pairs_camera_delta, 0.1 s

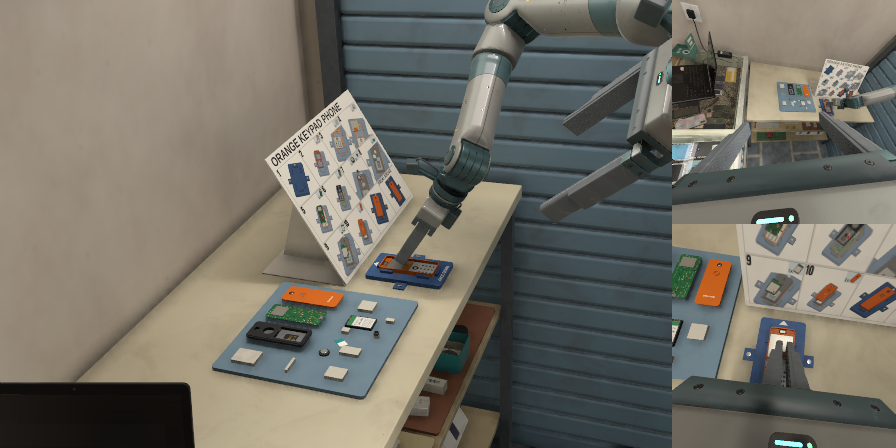R 138 65 1762, -41 69 59, 40 -45 80, 7. L 256 -66 954, -50 40 77, 33 -73 60, 128. Base. Camera 1757, -8 -89 -46

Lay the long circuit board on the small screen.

R: position x=-6 y=-31 z=-18 rotation rx=+0.0 ry=+0.1 rz=+0.1 grip=+2 | L: position x=+0 y=+0 z=+0 rotation rx=+0.0 ry=+0.0 rz=+0.1 | base forward=+0 left=+0 turn_left=+0.0
